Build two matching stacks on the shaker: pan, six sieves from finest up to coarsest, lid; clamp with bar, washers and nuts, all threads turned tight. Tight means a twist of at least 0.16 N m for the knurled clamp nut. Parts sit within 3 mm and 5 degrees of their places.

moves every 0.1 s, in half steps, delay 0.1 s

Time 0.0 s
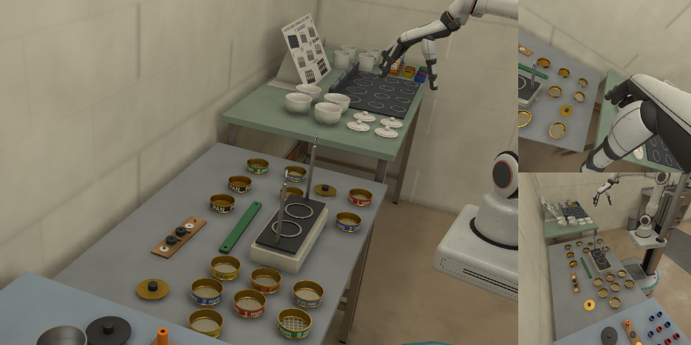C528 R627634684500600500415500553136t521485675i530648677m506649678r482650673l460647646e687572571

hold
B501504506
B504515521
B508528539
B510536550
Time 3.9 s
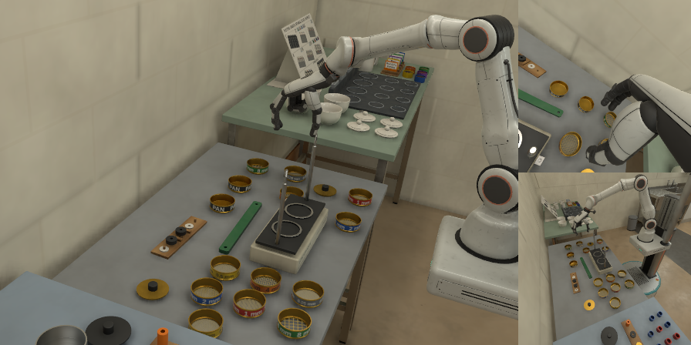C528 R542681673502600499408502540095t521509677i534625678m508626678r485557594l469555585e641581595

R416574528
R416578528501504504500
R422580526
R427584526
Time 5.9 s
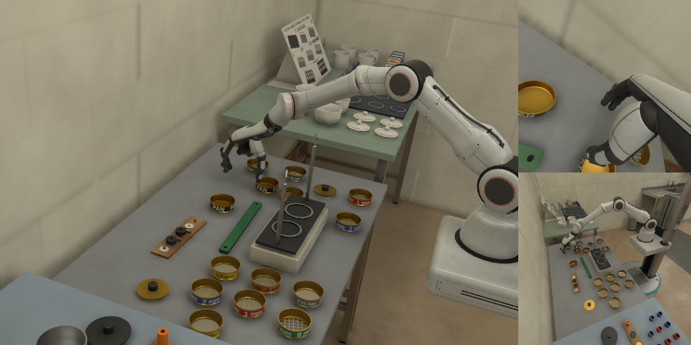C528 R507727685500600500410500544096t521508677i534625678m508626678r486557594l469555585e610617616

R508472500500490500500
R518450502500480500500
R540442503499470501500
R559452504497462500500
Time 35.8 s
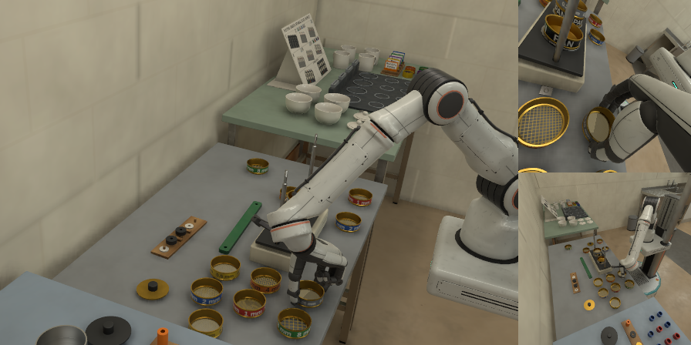C528 R554737545500600500572500569076t521515677i534613678m509613678r486557594l470556584e605602543

Rt502519498i499494499m500494498r500500496l501500496
Ri499493499m500493498r500500496l501501496
Rt501519498i499490499m500490498r500500496l501501496
Rr500501496
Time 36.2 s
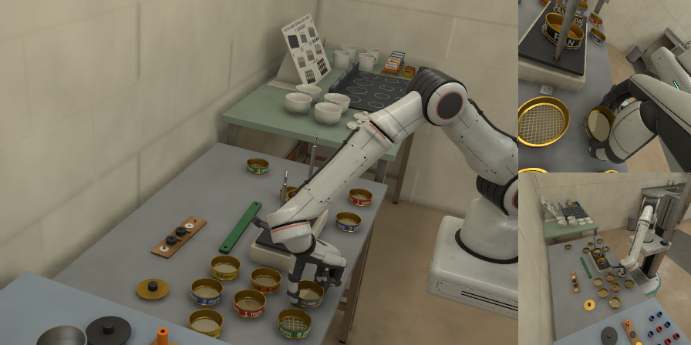C528 R554738545500600500572500569073t522519676i534613678m509613677r486557589l470556580e605602543

Rr500501496l501501497
R503494500500498500500r500501496l500501497
R501472501500496500500
R503446506500490500500r500501496l500501497
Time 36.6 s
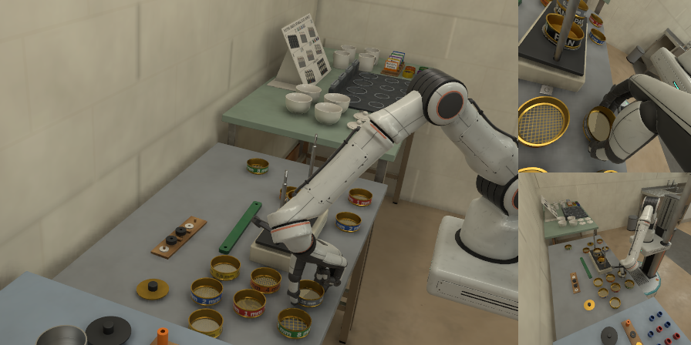C528 R554737545500600500572500570073t521518676i534613678m509612677r486558584l470558576e605602543

R503420520500478500500
R504406535500466500500
R506402552500458500500m500491499r499502498l500501498
R506406567503452500500
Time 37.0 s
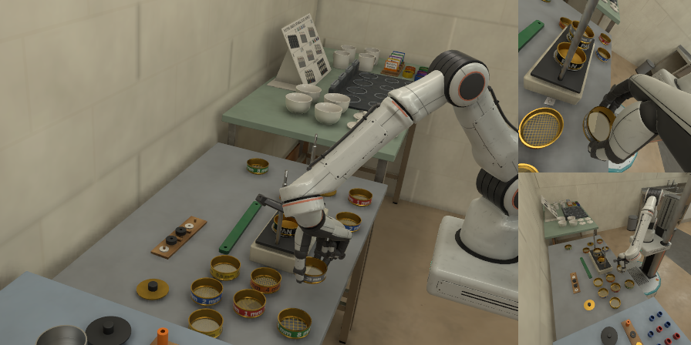C528 R554719550500600499556501583073t521518676i534613678m509612677r486559581l469558574e614592547

R503418575503448500500
R499426582503446500500
R493438590503446500500
R486448597503446500500
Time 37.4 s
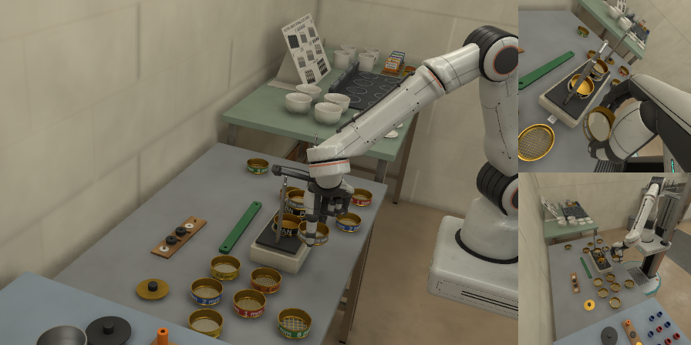C528 R554702567500600499520501598073t521518676i534613678m509612678r485560580l469559572e633579555

R476468601503446500500
R466488603503448500500
R460514591503454500500
R456536573503460503500
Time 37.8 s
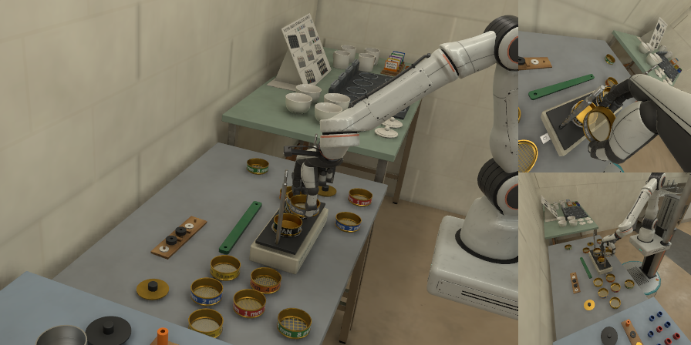C528 R548697588501600499480502598073t521518676i534613678m509612678r485560580l469559572e644574563

R464548549503470503500
R477552528503480503500
R489546511501488504500
R496536504t499518498r500501499
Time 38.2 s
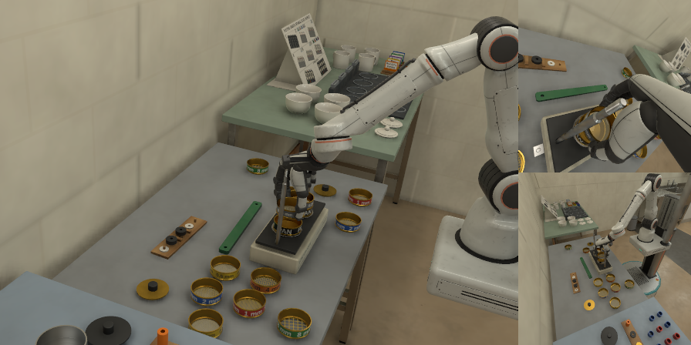C528 R541709598501600499460501592073t521518676i534613678m509612678r485560580l469559572e637577567

R501518501
R503504500501500501500
hold
hold
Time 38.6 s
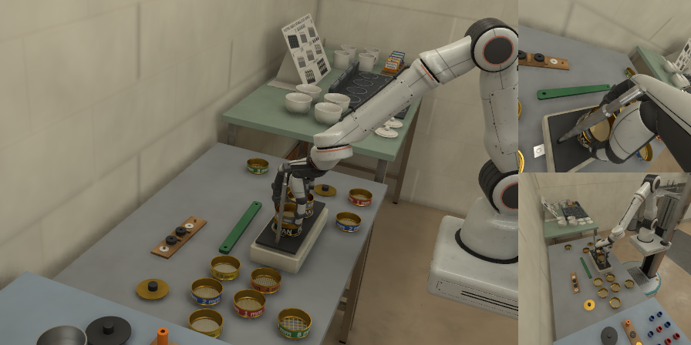C528 R541711598500600500459500591073t520518676i534613678m509612678r486561579l469559572e636577567

R501506501
R499514501
R499514501
R501510501t502518498
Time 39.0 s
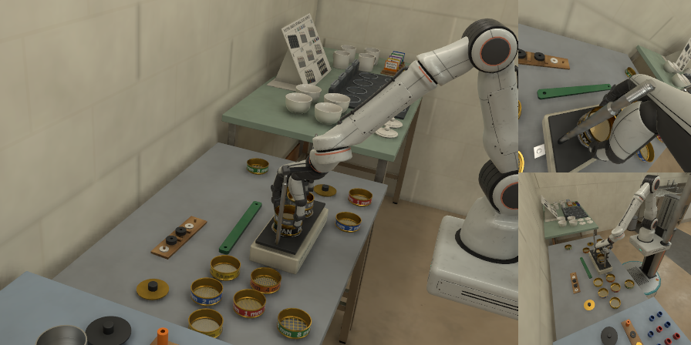C528 R540713598500600500460500591073t520518676i534613678m509612678r486561579l469559572e634578567

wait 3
Rt501514499i499493500m500493499
R503498500t500505500i500498500m500498500
R501496501t500499500i500501500m500501500
R501494501t500499500i500501500m500501500
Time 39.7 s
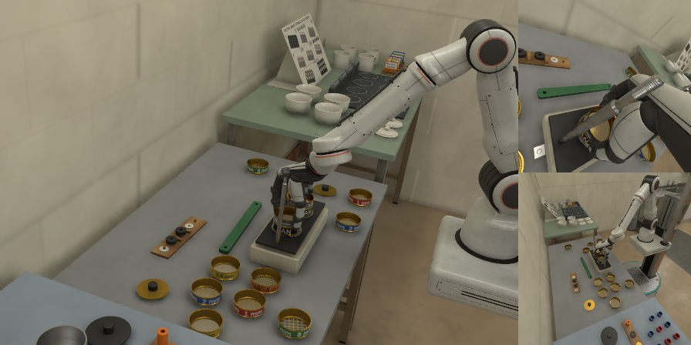C528 R540714598500600500460500591074t521518677i534613678m509613678r486561579l469559572e633578567

R501490501t500498500i500502500m500502500
R501484499t500498500i500502500m500502500
R501462499t500495500i500505500m500506500r500499502l500499502
R503438497500498500500t500491500i500510500m500510500
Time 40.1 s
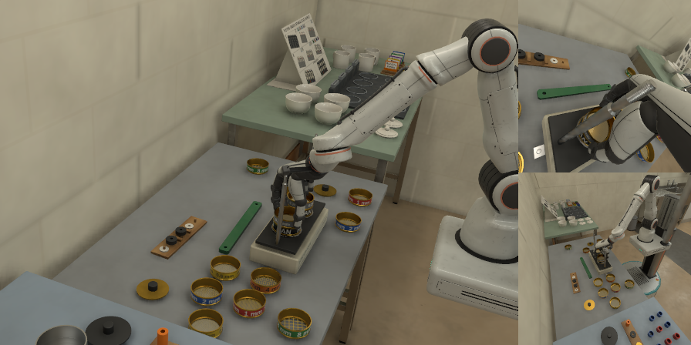C528 R540712598500600500460500591078t521515677i534615678m509615678r486561579l469559572e635578567

R504412490500494500500t501493500r500497509l501497507
R505396476500492500500r500498506l501498504
R496392456500490500500l501498508
R485402439499490499500r500500503
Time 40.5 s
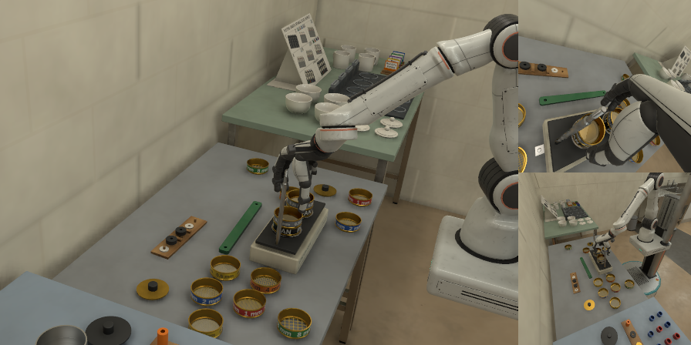C528 R541695595499600500456499590096t521508677i534625678m509624678r486558587l469557578e647574566

R469420422499488499500l501499506
R455442410499486499500r500500503l501500503
R442466403499486499500r500500503
R437486400499486499500r500500503
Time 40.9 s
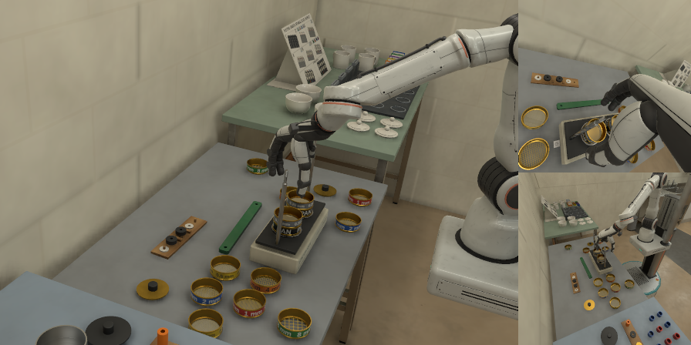C528 R534677579499600500449499586096t521507677i534625678m509625678r486558590l470555584e651573563

R434506400499486499500r500500503
R435520404497486500500r500499502
R434534406499484501500
R436544408499484501500
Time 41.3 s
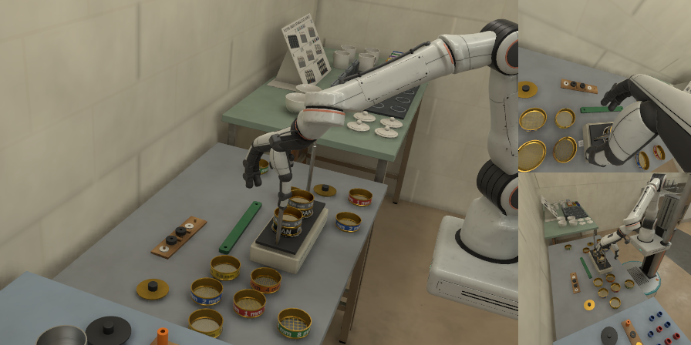C528 R520677558501600501440500580096t522507677i534625678m509625678r486557593l470556584e638577558

R441554410499486501500
R443560416497486503500
R446568419497486503500
R450574420497488503500
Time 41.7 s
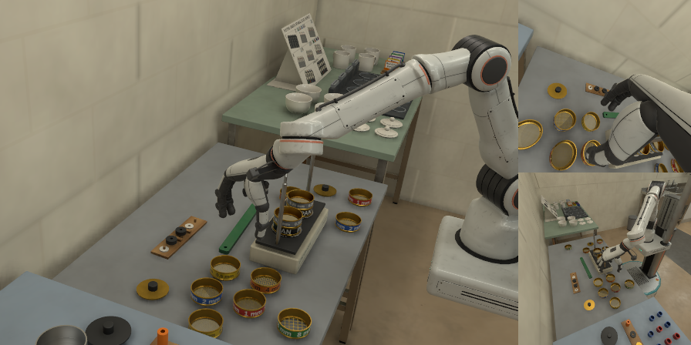C528 R507688538501600501432500573096t522507677i534625678m509625678r486557594l470556584e623585549

R456580423497490503500
R460586427499490504500
R469590433500492503500
R475586443499494501500
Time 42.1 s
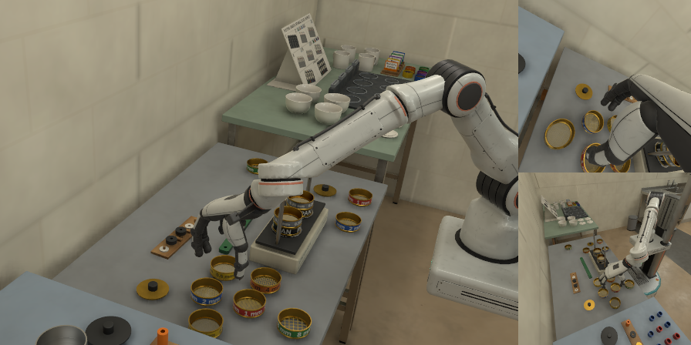C528 R497705521501600501426500568096t522507677i534625678m509625678r486557594l470556584e610598540

R484580457
R491570473
R495554486499500504500
R499538493
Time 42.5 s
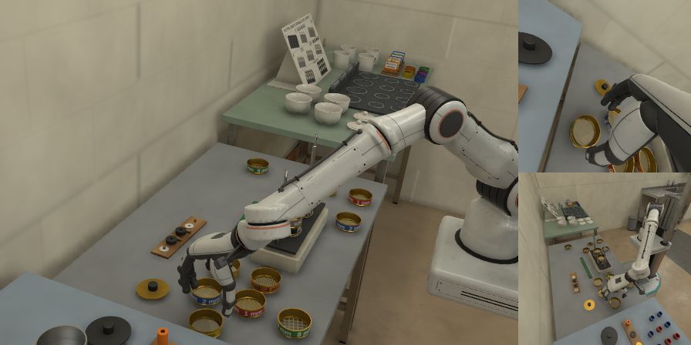C528 R492724511501600501425501566096t522507677i534625678m509625678r486557594l470556584e602611533

R503520500
hold
hold
hold
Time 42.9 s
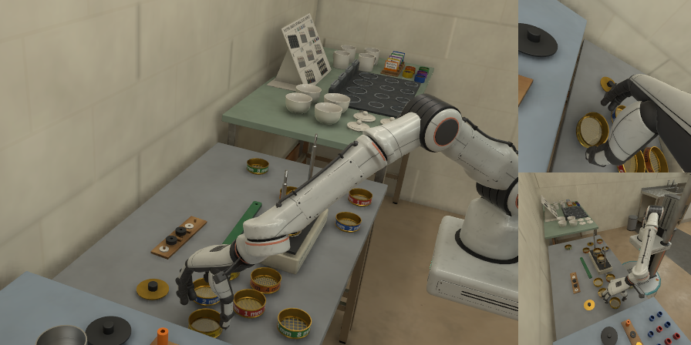C528 R492728510500600500425500566096t522507677i534625678m509625678r486557594l470556584e601612532

R503514497t500506500i499494500m500494500
R504528496t500512500i499489500m500489500
R503536497t500512500i500488500m500488500
R503532500t500510500i500495500m500495500
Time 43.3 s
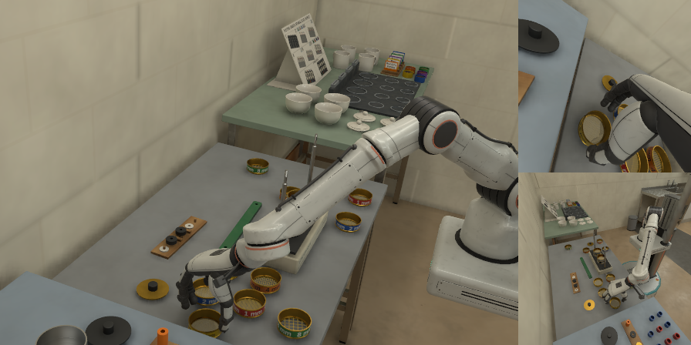C528 R492733509500600500425500566081t522515677i533617678m509617678r486557594l470556584e600615531

R503524500t500498500i500495500m500495500
R501510501t500502500i500498500m500497499
R501502501t500509499i500495499m500494498r500501497l500500497
Rt501519498i499494499m500493498r500500496l501500496
